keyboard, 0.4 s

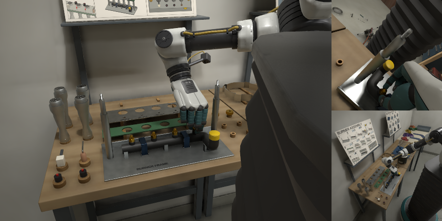R 74 339 580, -1 100 0, 44 0 -90, 5, tips 15 32 124, 16 60 125, 7 43 74, -10 40 66, -22 39 60. Base. Camera 393, -1 44 90, 100 2 0

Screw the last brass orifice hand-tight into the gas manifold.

> w1 e41 x5 thumb 2 7 -2 index 2 -7 -3 middle 0 -1 -4 ring 0 0 -6 little 1 0 -5
